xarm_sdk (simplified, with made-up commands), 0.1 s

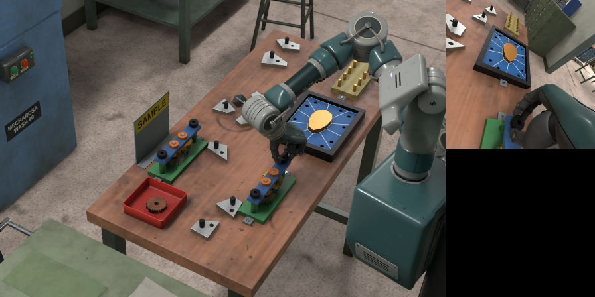R 436 -118 85, -2 1 -100, -17 -98 0, 19, tips 15 30 125, 24 64 126, 6 64 125, -10 41 60, -22 41 54. Base. Camera -361 1112 1347, 48 -59 -65, -76 -65 3
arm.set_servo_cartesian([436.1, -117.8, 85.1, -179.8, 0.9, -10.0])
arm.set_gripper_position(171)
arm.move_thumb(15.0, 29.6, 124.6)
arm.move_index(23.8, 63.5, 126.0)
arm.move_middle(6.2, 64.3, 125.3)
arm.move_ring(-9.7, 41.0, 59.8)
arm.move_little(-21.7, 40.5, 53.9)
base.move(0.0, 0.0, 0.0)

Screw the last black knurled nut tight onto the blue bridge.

arm.set_servo_cartesian([436.2, -118.5, 84.7, -180.3, 1.0, -40.0])
arm.set_gripper_position(39)
arm.move_thumb(15.7, 34.9, 123.5)
arm.move_index(22.9, 59.1, 124.8)
arm.move_middle(6.1, 61.4, 124.3)
arm.move_ring(-9.7, 41.1, 59.7)
arm.move_little(-21.5, 40.5, 53.8)
base.move(-0.1, 0.0, 0.0)
